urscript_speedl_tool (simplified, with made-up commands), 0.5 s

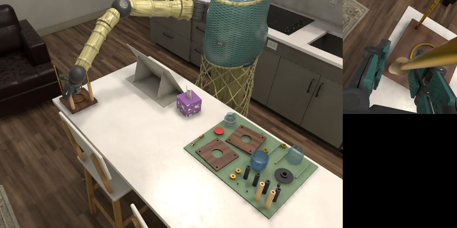R -601 1110 1385, -46 83 31, 56 0 83, 40. Base. Camera 1250, 0 67 74, 100 -1 0

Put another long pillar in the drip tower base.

speedl(in_tool([0.109, 0.001, -0.186, -0.01, -0.02, 0.01]), a=5)
rq_move(165)
set_base([0.000, 0.000, 0.000])
